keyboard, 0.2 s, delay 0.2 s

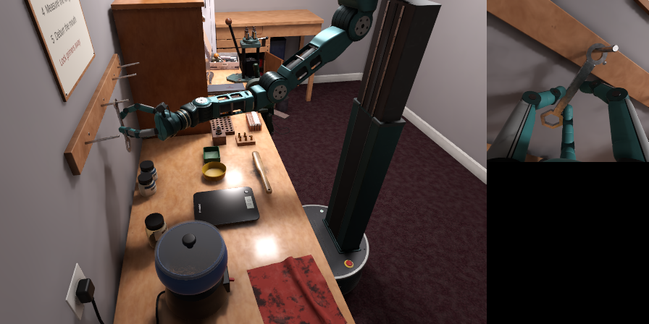R -349 470 785, -99 0 -17, -17 -1 99, 32, tips 0 -12 153, 26 15 153, -26 15 153. Camera 796, 0 61 79, 100 0 0

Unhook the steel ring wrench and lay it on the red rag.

> d15 r5 w1 x15
